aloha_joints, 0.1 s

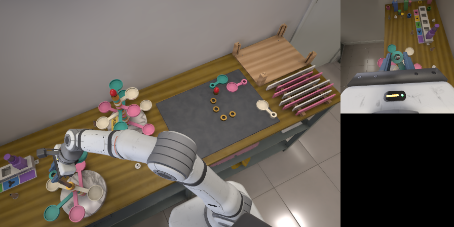R joints -44 25 98 58 38 92, 437 531 340, -2 71 -71, 100 3 0, 33. Torso joints 611. Base. Camera 33 199 1193, 46 -17 -87, -42 -91 -5
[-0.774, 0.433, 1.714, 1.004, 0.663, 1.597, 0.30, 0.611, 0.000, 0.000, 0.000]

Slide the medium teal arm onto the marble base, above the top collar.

[-0.781, 0.451, 1.722, 1.041, 0.638, 1.558, 0.26, 0.611, 0.000, 0.000, 0.000]
